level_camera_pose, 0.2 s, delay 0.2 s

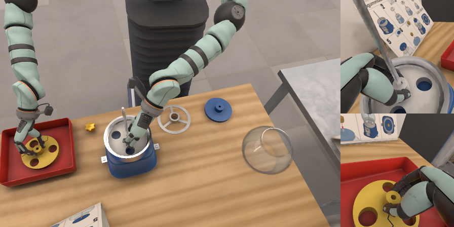R -386 785 295, 31 90 -29, -65 -2 -76, 18, tips 14 23 105, 18 53 106, 4 53 105. L -78 674 304, -45 89 5, 13 1 99, 18, tips 13 -24 104, 17 -54 105, 4 -55 105. Camera 825, 7 86 50, 100 -8 0
R403696324531590471435498424018t500500500i500500500m500500500 L481669326455589505513501599018t500500500i500500500m500500500

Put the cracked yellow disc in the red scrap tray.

R403696324531590471436498424023t500497500i500503500m500503500 L481669326455589504513502599022t500503500i500497500m500497500
